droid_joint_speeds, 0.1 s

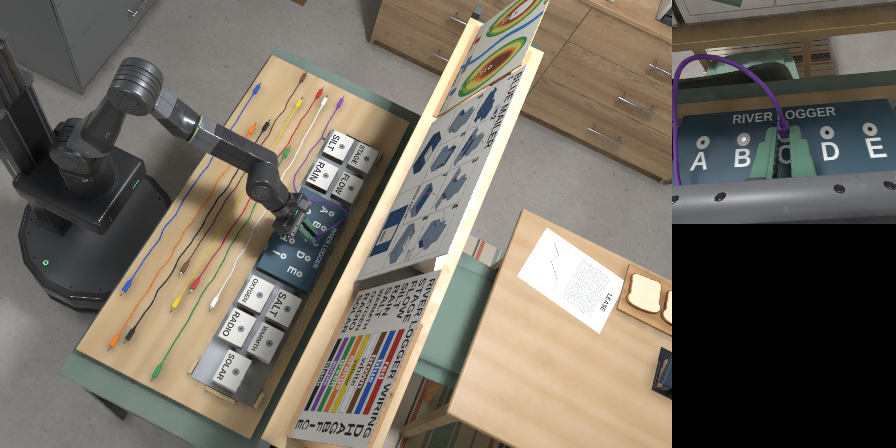R joints -11 36 77 -20 24 27, 752 40 82, 71 -1 -70, -1 -100 0, 11. Torso joints 305. Base. Camera 859 -644 1667, -4 43 -90, 90 41 16

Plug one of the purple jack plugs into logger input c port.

[0.01, 0.05, 0.07, -0.08, -0.12, 0.09, 1.00, -0.001, 0.000, 0.000, 0.00]
